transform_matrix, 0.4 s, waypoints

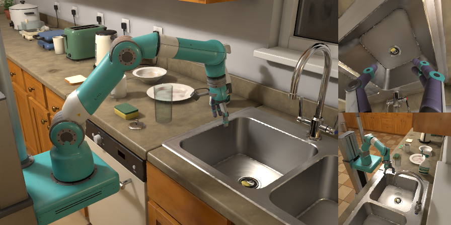R 496 -232 281, 16 -8 -98, 47 88 0, 69, tips 0 -42 122, 10 41 123, -10 41 123. Camera -276 -915 777, 57 71 -42, 78 -63 0
matrix: -0.868 0.471 0.158 0.496 0.464 0.882 -0.082 -0.232 -0.178 0.002 -0.984 0.281; gripper: 0.069; thumb: 0.000 -0.042 0.122; index: 0.010 0.041 0.123; middle: -0.010 0.041 0.123

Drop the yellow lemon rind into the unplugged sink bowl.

done
